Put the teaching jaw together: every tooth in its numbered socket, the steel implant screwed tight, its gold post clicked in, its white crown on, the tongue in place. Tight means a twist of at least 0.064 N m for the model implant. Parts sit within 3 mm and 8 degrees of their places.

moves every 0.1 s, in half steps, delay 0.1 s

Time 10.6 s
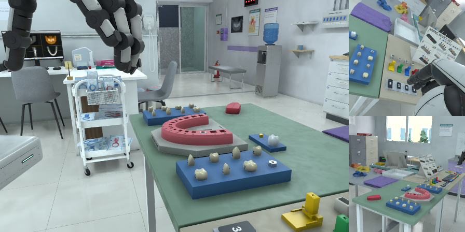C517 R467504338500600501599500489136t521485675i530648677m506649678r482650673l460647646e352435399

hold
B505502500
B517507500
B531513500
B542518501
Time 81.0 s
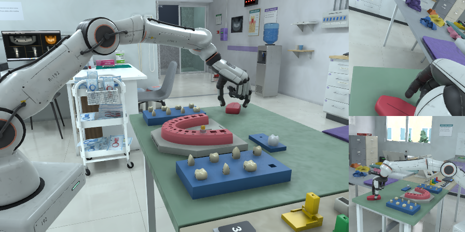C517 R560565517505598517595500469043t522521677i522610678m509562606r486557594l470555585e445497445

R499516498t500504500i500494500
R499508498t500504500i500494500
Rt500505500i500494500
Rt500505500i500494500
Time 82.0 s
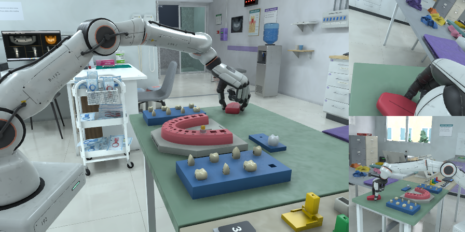C517 R560569518505598517595500469031t522528676i522600678m509561601r486557591l470556581e445497445

R497492500r500500496
R497476500m500500496r500501496l500501497
R498454497m500500496r500501496l500501497
R498422494500498500500m500500496r499501496l500501497
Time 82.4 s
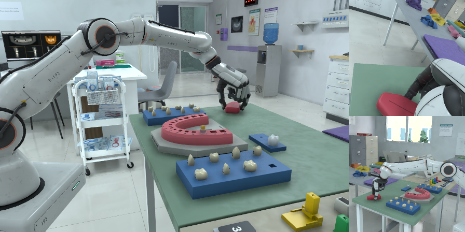C517 R560567518505598517595500468031t521529676i521600678m509561596r486557586l470557577e445497445

R494404489500492500500m500501496r499501496l500501497
R485420471497478500500
R475452451494462499500m500502498r500502498l500501498
R472470441494456499500
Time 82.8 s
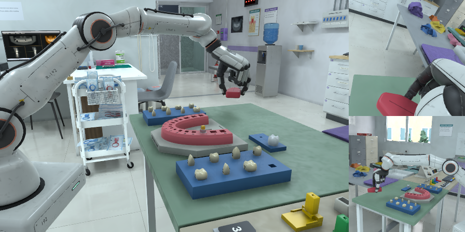C517 R558550515504599516597500476031t521529676i521600678m509562591r486558581l469559573e442492441

R469478438496452498500
R468488436496450498500m500501499r499502499
R467496435496448501500
R467498435496448501500
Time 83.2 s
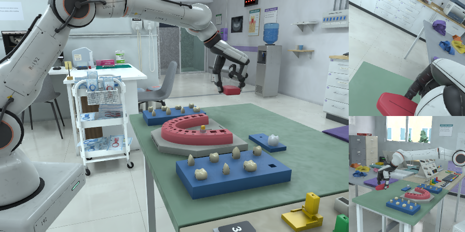C517 R552546502501599512599498512032t521529676i521600678m509564590r486560580l469559572e434477427

R470498435498450501500
R468498436498452501500
R469498438497452502500
R469498438498450504500
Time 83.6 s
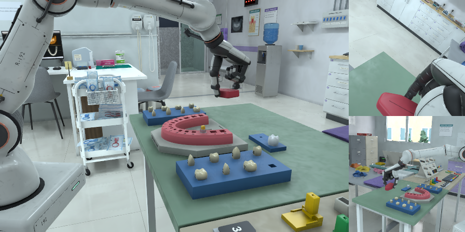C517 R545546489497600508587498549032t521529676i521600678m509564589r485561579l469559572e428471417

R471498437499448506500
R468498436499448506500
R466498433499446506500
R463498427501442507500
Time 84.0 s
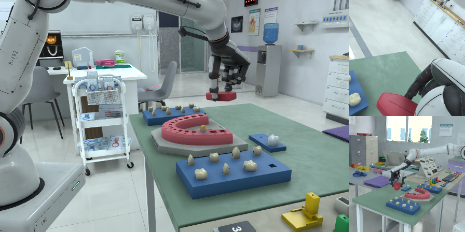C517 R539546475494600504562500578032t521529676i521600678m509564589r485561579l469559572e428470411

R463498423500436510500
R459500418501432512500
R455500413501428514500
R456504415501430514500
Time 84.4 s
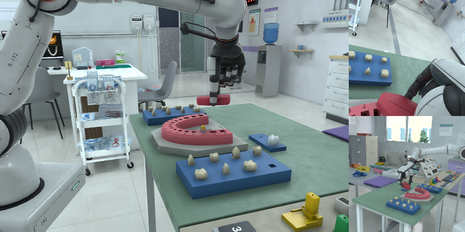C517 R531546459490600501520501598032t521529676i521600678m509564589r485561579l469559572e434473406

R464526424501440514500
R470548442500454513500
R481558466499472511500
R491552489
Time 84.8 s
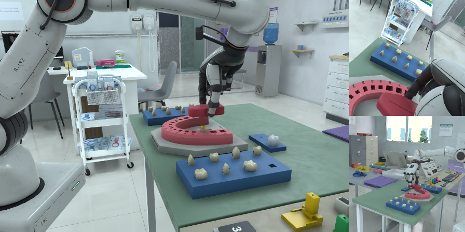C517 R523551443486599497475499597032t521529676i521600678m509564589r485561579l469559572e443478403

R498532497
hold
hold
hold
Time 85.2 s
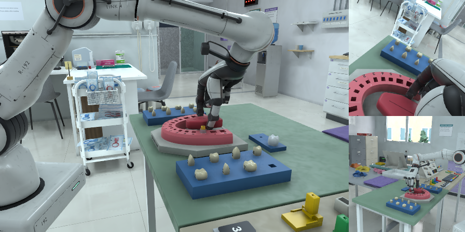C517 R522558442483598496471499596032t521529676i521600678m509564589r485561579l469559572e446481403

R497506500496500498500
R497512500493500498500
R497510500
R499508498499500498500
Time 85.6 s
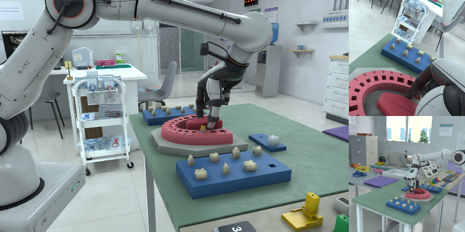C517 R522560442483598493471502596032t521529676i521600678m509564589r485561579l469559572e446480404

R499510498
R499512498
R498508497
hold
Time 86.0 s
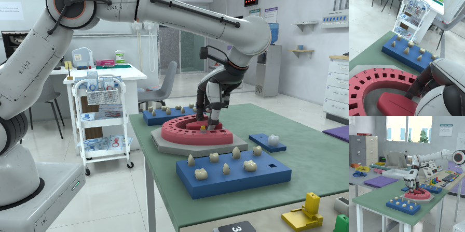C517 R522563442484598493471502596032t521529676i521600678m509564589r485561579l469559572e446481404

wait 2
R498500497t501509499i501491499
Rt500499500i500499500
Ri500501500
Rt500498500i500501500
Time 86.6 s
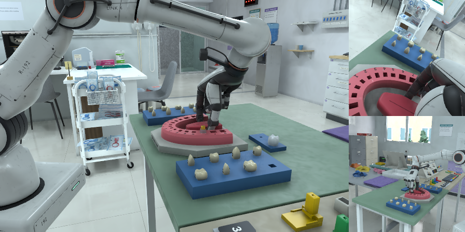C517 R522563442484598493471502596034t521528676i521602678m509564589r485561579l469559572e446481404

Rt500498500i500501500
Rt500497500i500502500
Rt500496500i500508500m500498506r500497504l501498505
Ri500509500m500497510r501496505l500498505
Ri501508500m500498511r500498508l501498508
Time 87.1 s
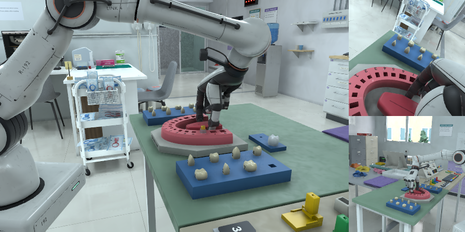C517 R522563441484598493471502596039t521524676i521605678m509563591r485560581l469559573e446481404

Ri501505500m500500509r500499505l501499506
R497482500m500501506l500500504
R497452500i500503500r500500503l500500502
R505424496499504498500i499500500r500500503l501500502
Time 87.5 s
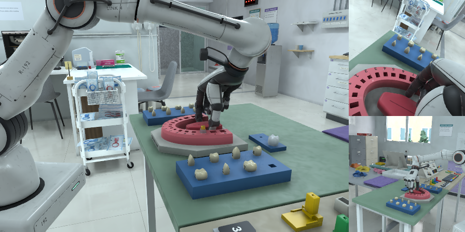C517 R522562441484598493471502596043t521523676i522613678m509562604r486557588l469556581e446480404

R515416491498516497500i499497500m500500501r500500503
R537432479497538492500r500500503l501499502
R564470465496566488500i500498500
R586496454495586486500
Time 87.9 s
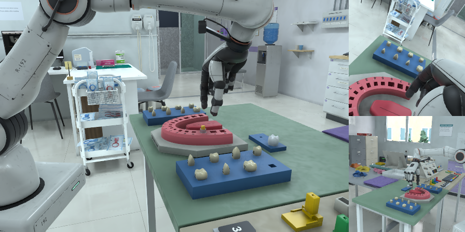C517 R526546440486599493485505599043t521523676i521611678m509562605r486557592l470556584e443478403

R589504451495592484500r500500501
R586502454496590482500
R582500456498588481500
R578502460499582483500
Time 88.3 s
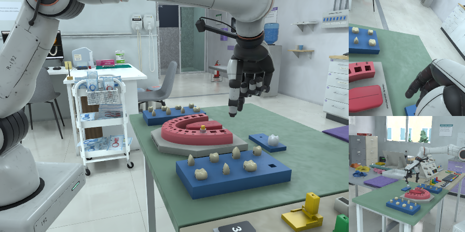C517 R546546430489599496549508587043t521522676i521611678m509562605r486557594l470555585e438474399

R569506464498572484500
R565510467499568486500
R555522473500556487500
R536546482500538490500
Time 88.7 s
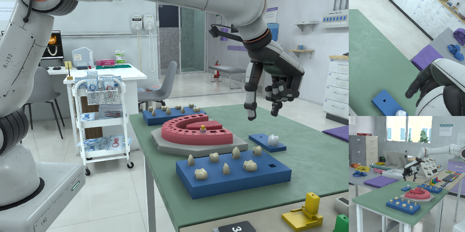C517 R562548423495600500589504546043t521522676i521611678m509562605r486557594l470555585e435473399

R517552492498520494500
R505530496
hold
R497498500499500496500
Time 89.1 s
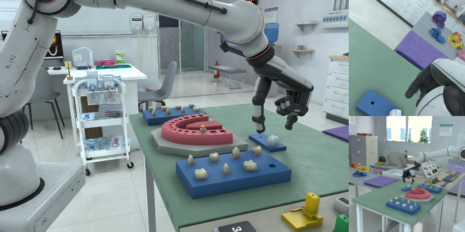C517 R568557420498600501596502529043t521522676i521611678m509562605r486557594l470555585e437474400

hold
hold
R499502498500478500500
R499502498500454500500
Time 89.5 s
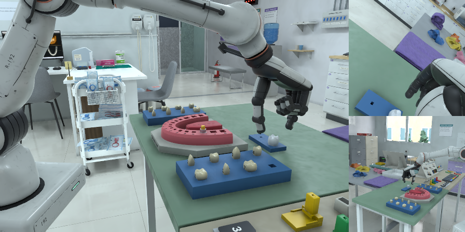C517 R568557420500600501596500529043t521522676i521611678m509562605r486557594l470555585e436473400

R500502497500446500500
R497502500501448502500
R497502500503466500500
R499500498503486500500
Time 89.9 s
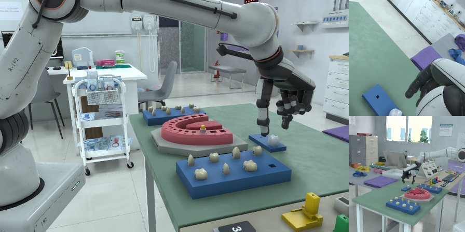C517 R568557421500600499579500561043t521522676i521611678m509562605r486557594l470555585e442477397

hold
hold
R499508498t500502500i500499500
R499518498t500505500i500495500
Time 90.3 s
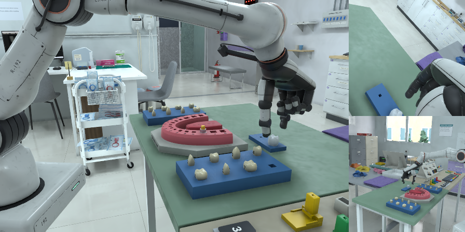C517 R568557421500600500575500566043t521522676i521611678m509562605r486557594l470555585e444479397

R499524498t500505500
R499522498t500505500i500495500
R497520500t500504500i500495500
R497518500t500504500i500495500
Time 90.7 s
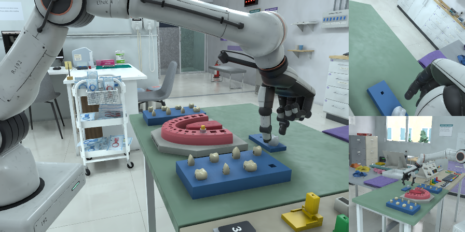C517 R568562421500600501575500566035t521528676i521606678m509562605r486557594l470555585e445479396

R497510500t500504500i500495500
Rt501504500i500495500
Rt501504500i500495500
Rt500504500i500495500
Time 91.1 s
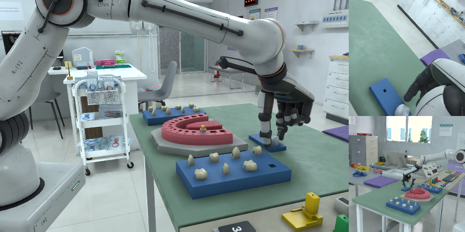C517 R568565421500600501575500566027t521533676i522600678m509562605r486557594l470555585e445480397

R499498498t500503500i500495500
Rt500504500i500495500
Rt500504500i500495500
Rt500504500i500495500
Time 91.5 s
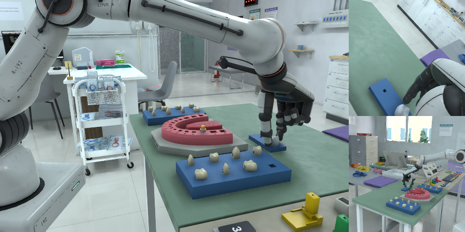C517 R568565421500600501575500566020t522537676i522594678m509562605r486557594l470555585e445480396

Rt500504500i500495500
Rt500504500i500494500
Rt499504500i500494500
Rt499500500i500499500
